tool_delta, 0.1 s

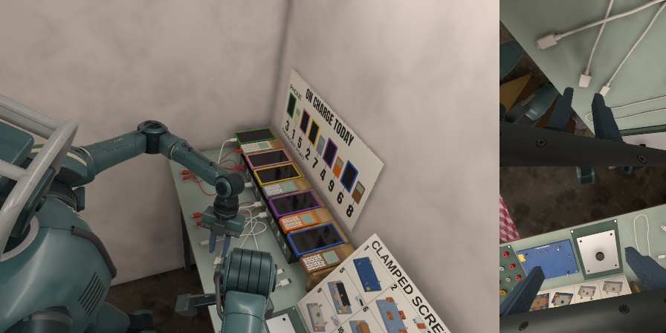R 33 598 223, 0 100 0, -33 0 94, 110. L -20 811 533, -10 94 -33, 96 0 -29, 27. Base. Camera 866, 6 67 74, 100 -9 0

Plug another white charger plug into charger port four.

L505500512500500500500 B500500500
